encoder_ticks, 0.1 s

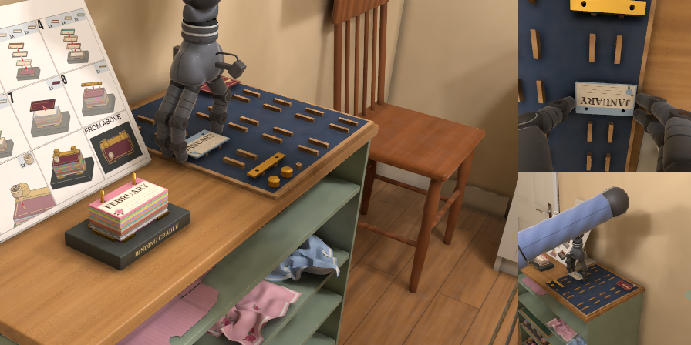R joints 115 30 -124 112 -64 13 90, 713 -137 828, 0 0 -100, 20 98 0, 100, tips 0 -61 176, 15 62 178, -15 62 178. Torso joints 561. Camera 264 880 1346, 27 -84 -46, -94 -34 7
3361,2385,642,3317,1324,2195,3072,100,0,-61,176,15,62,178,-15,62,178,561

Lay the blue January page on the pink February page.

3360,2388,642,3318,1327,2193,3072,83,0,-54,176,15,55,178,-15,55,178,561
